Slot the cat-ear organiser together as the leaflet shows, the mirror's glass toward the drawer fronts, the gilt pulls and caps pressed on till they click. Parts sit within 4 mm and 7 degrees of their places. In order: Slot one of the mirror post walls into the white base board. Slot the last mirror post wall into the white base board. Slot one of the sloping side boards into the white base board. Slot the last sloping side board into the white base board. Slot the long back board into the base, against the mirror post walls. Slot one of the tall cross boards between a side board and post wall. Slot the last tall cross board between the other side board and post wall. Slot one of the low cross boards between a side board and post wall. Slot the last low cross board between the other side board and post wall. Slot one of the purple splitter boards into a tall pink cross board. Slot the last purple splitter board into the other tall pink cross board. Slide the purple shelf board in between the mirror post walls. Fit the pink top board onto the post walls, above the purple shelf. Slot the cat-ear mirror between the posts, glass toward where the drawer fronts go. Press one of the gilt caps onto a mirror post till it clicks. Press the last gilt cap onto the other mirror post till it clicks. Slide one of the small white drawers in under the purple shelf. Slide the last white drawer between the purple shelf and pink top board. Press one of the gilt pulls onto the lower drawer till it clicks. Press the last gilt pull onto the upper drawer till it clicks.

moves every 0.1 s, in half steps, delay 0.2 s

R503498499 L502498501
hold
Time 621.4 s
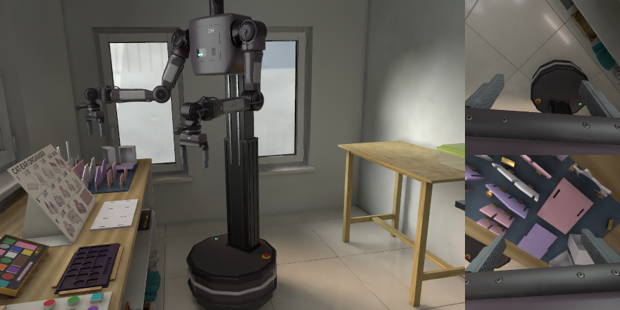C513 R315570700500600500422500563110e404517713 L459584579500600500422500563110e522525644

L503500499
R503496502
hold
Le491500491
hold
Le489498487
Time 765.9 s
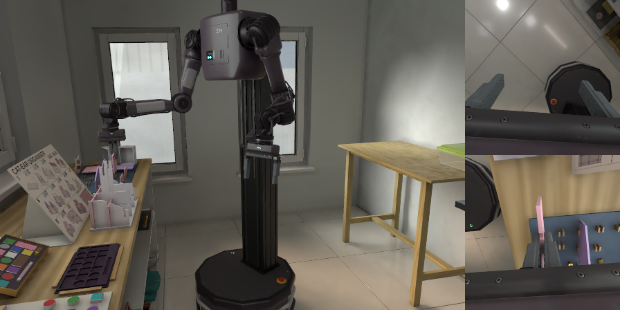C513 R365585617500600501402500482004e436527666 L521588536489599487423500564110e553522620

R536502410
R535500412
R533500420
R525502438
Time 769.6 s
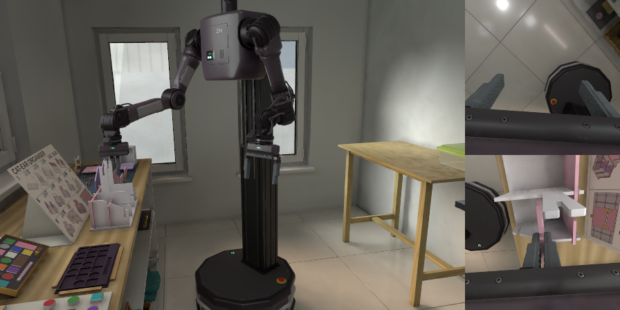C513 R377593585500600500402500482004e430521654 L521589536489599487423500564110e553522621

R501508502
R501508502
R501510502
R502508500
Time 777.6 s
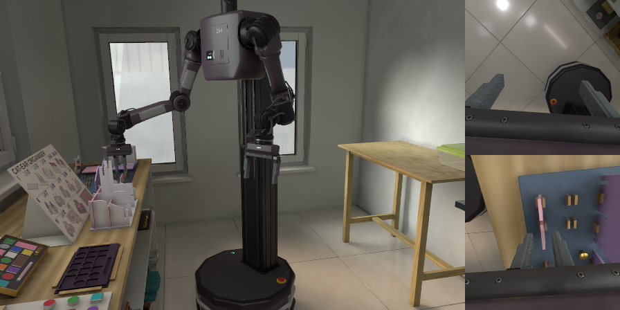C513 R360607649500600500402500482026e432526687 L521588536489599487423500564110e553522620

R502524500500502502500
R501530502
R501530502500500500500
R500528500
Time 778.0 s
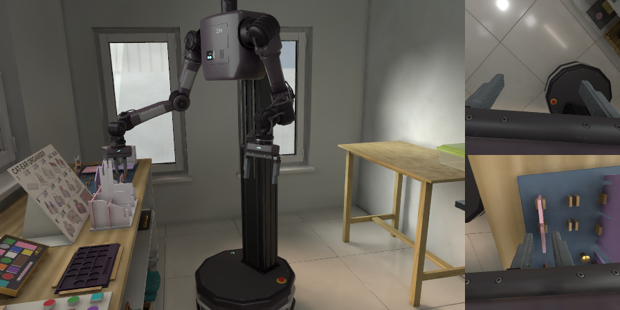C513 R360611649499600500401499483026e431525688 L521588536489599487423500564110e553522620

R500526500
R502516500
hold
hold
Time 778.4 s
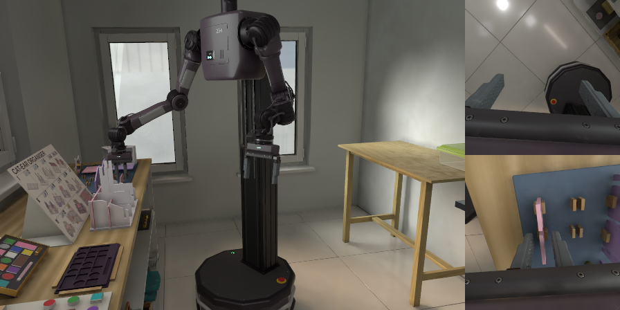C513 R360617649500600500401500483026e429524687 L521588536489599487423500564110e553522620

R502496500500500500474
R502498500
hold
hold
hold
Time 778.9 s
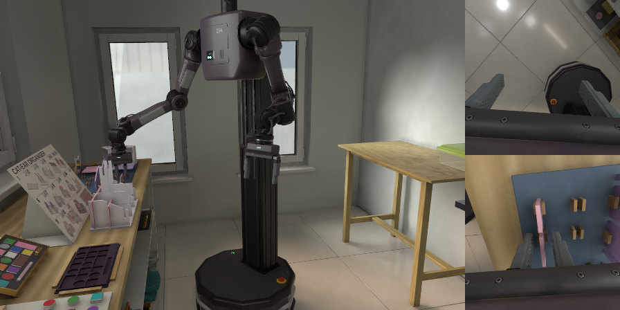C513 R360617649500600500401500483026e429524687 L521588536489599487423500564110e553522620

hold
hold
hold
R502494500
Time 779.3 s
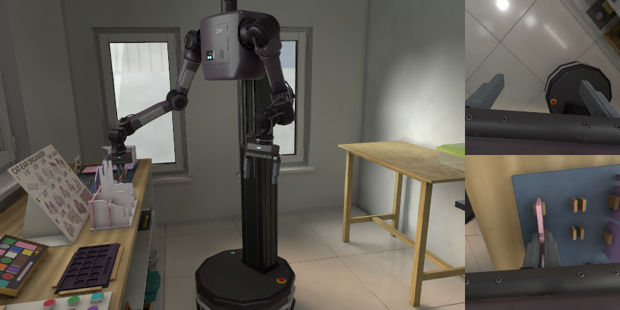C513 R360617649500600500401500483004e429524687 L521588536489599487423500564110e553522620

R502480500
R502466500
R502454499
R502454499
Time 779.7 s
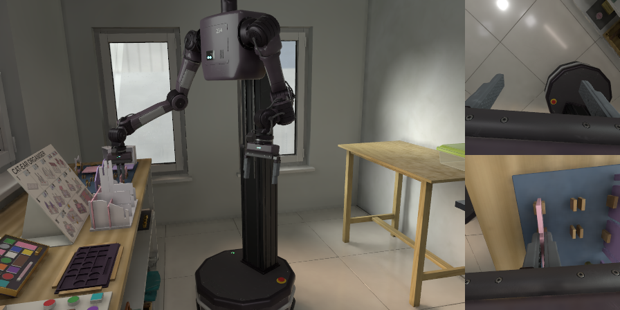C513 R360615649500600500402500483004e430525687 L521588536489599487423500564110e553522620

R502470500
hold
hold
hold
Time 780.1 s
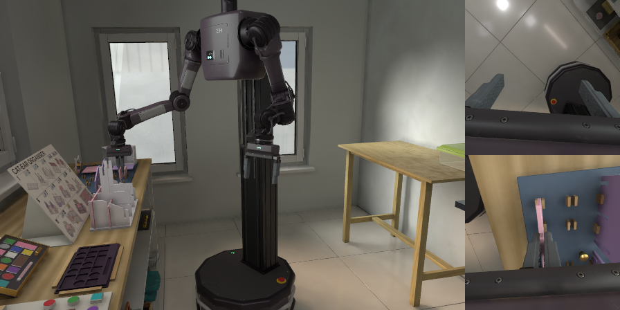C513 R360607649499600500401499483004e432526687 L521588536489599487423500564110e553522620

hold
R506494501500518500500
R510490502500536500500
R512486501500548500500
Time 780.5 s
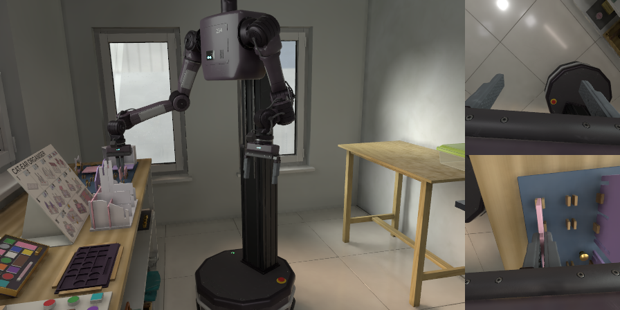C513 R360607649500600500401500485004e432526687 L521588536489599487423500564110e553522620

R514484503500556500500
R514484503500560500500
R513484505500560500500
R513484505502560500500
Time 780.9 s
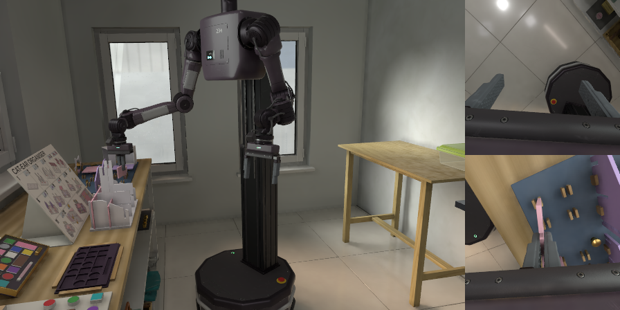C513 R362605650500600500403500523004e440529684 L521588536489599487423500564110e553522620

R514484503502560500500
R514484503500560500500
R511484505500560500500
R513484505500560500500
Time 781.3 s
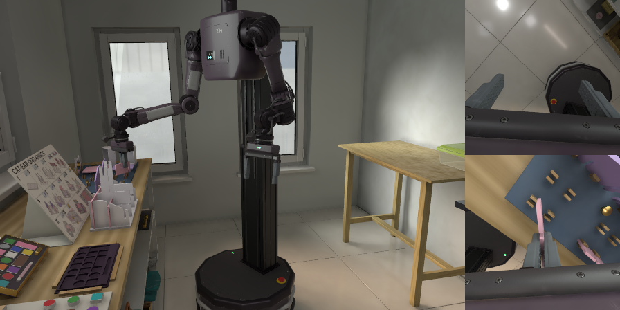C513 R365601650500600500423500564004e447530680 L521588536489599487423500564110e553522620

R514484503500560500500
R514484503500560500500
R511484505500560500500
R513484505500558500500
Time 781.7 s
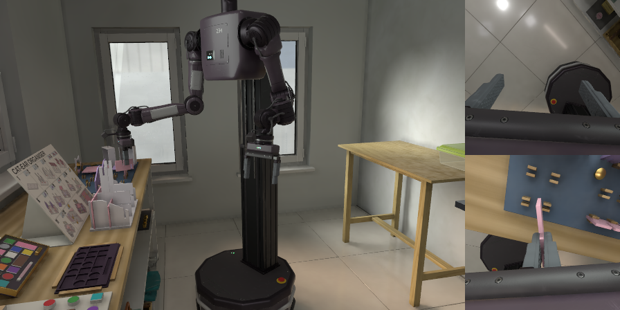C513 R367598651500600500460500592004e452531678 L521588536489599487423500564110e553522620

R513484505500558500500
R512484503500560500500
R512484503500560500500
R513484505500560500500
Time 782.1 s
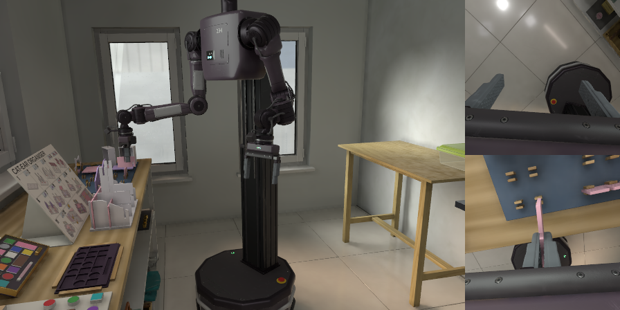C513 R370595652500600499505501600004e457531677 L521588536489599487423500564110e553522620

R513484505500560500500
R514484503500558500500
R513486505500558500500
R511484505500560500500
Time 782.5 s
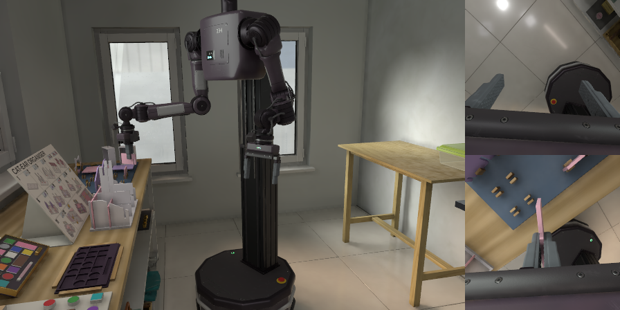C513 R372591653500600499549501587004e460531678 L521588536489599487423500564110e553522620

R511484505500560500500
R513484505500560500500
R513484505500560500500
R511484505500558500500
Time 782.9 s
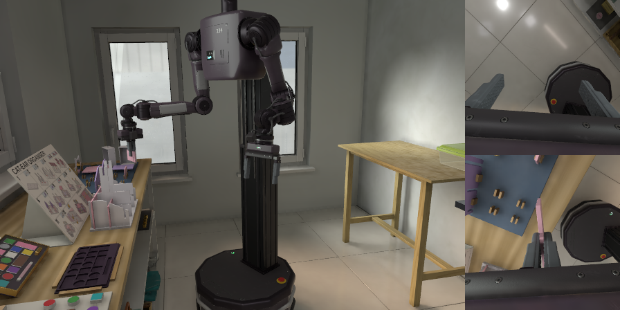C513 R375588654500600499583501556004e462531679 L521588536489599487423500564110e553522620

R511486505500556500500
R511488505500552498500
R509488504500542500500
R505492503500522500500
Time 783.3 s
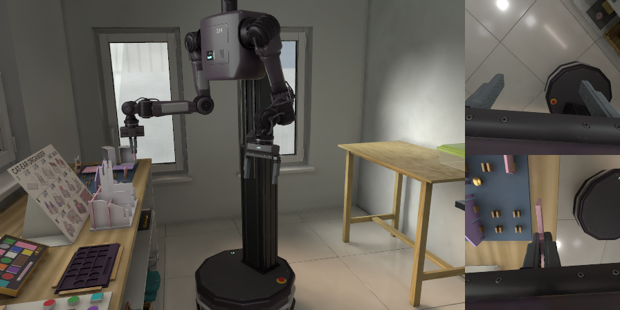C513 R377585654499600499598501520004e462531681 L521588536489599487423500564110e553522620

R504498501500506500500
hold
R502498500500500500500
B500501500
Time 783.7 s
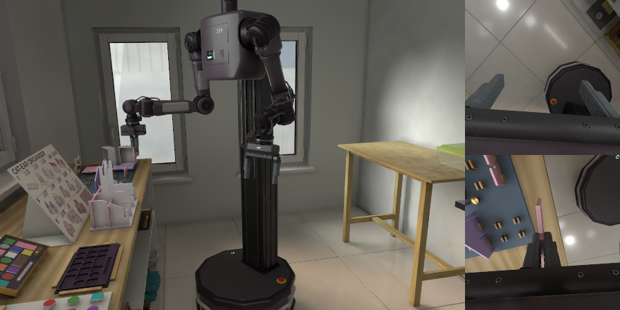C513 R378584655499600499600501500004e462531683 L521588536489599487423500564110e553522620

B502505501
B506512503
B510521506
B513530508
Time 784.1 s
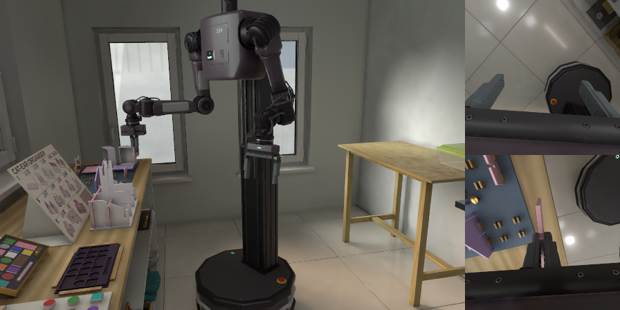C513 R378584653500600499600500500004e462531680 L522588535489599487423500564110e554522618

R504498493 B517538510
B520545512
B522550514
B524554515
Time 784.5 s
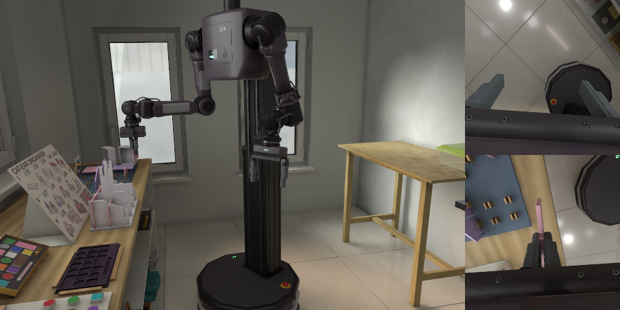C513 R383584635500600499600500503004e466531662 L529588520490599486421500562110e559523602

B526558516
R502498501 B527561516
B527562516
B527562516
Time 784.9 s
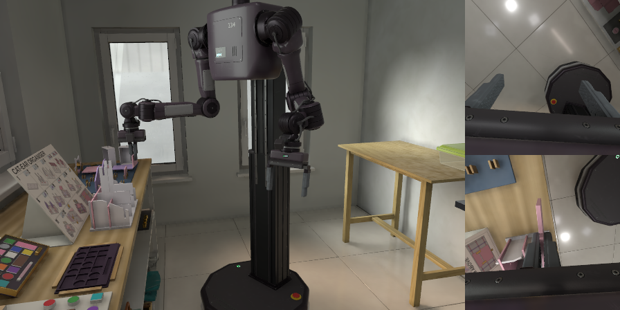C513 R391584603500600499600500508004e474531633 L543588495490599486419500558110e570522579

B527560516
B526557516
B524553515
B521548513
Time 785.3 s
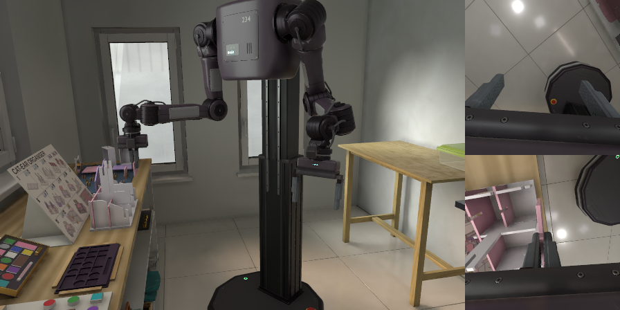C513 R402584569500600500599501513004e483531604 L559589469491599486416500554110e581522554

B518542511
B515535509
B512527507
B509518505
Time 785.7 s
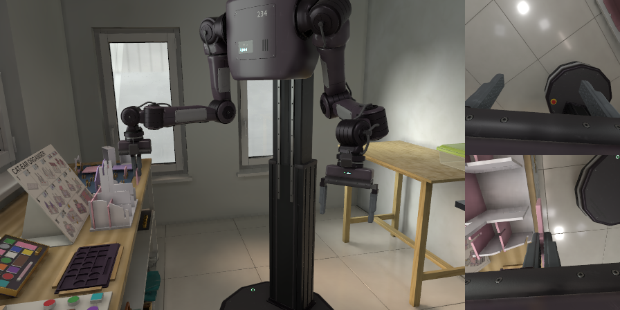C513 R412584543500600500599501516004e491531584 L573589449491599486414500551110e591522537

B505510503
hold
hold
hold
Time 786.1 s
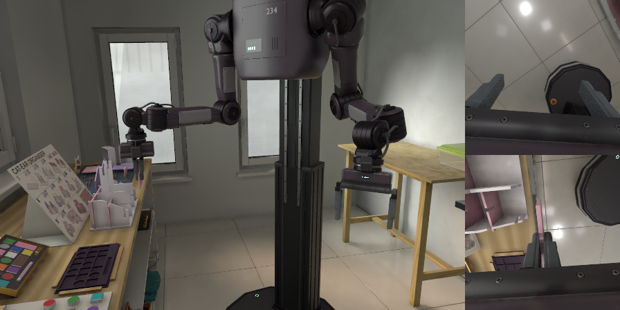C513 R415584535500600500598500518004e493531577 L577589443492599485413500549110e593522532

hold
hold
hold
hold
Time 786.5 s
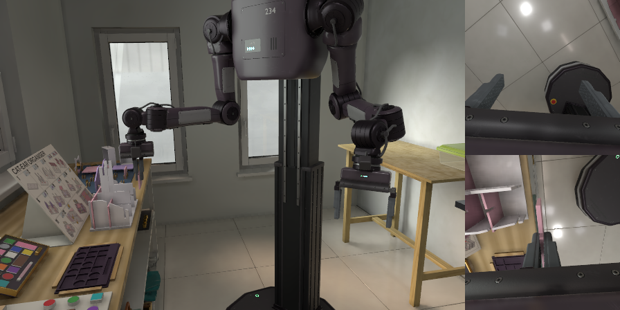C513 R415584535500600499598500518004e493531578 L577588444492599485413500549110e593522532

hold
hold
R487506501
R468516497
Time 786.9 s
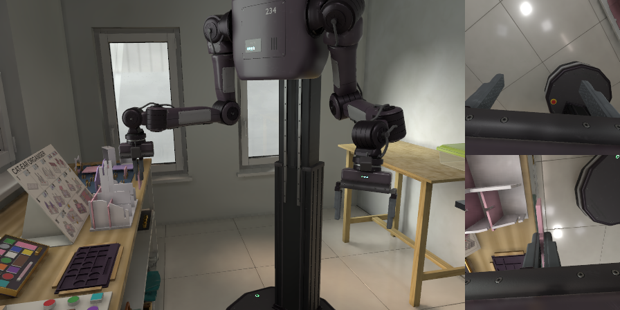C513 R415584535500600499598500518004e493531578 L577588443492599485413500549110e593522532

R451524496
R440532498
R447540501502500501500
R462544501
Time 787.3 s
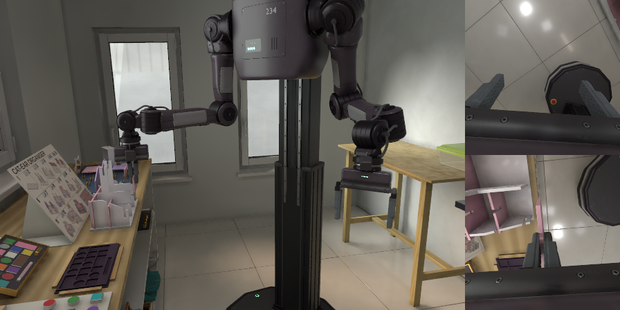C513 R407588534500600499598500518004e486531570 L577588443492599485413500549110e593522532

R481536503
R497524503
R504516502
R502510501
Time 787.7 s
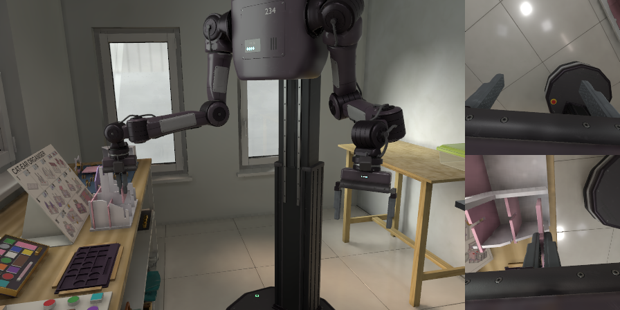C513 R400597535500600500598500518004e482530565 L577588443492599485413500550110e593522532

R500504500
hold
hold
hold
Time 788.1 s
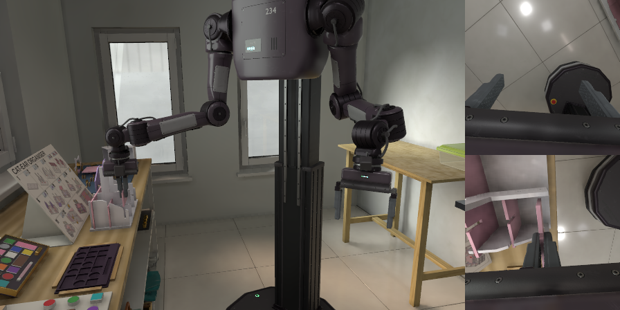C513 R400599534500600500598500518004e482530564 L577588443492599485413500549110e593522532

hold
hold
R501498503
R500498504
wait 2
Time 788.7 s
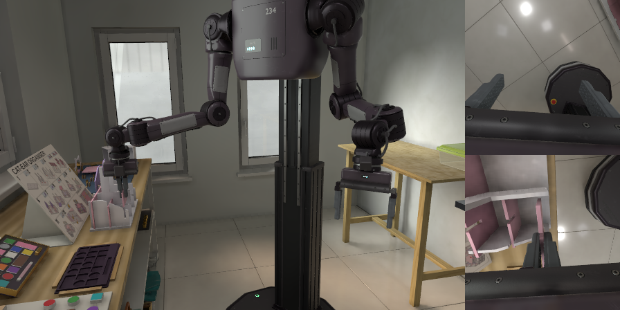C513 R400599535500600500598500518004e482530565 L577588443492599485413500549110e593522532

hold
R501502503
R499504506
R499506506
R500506504
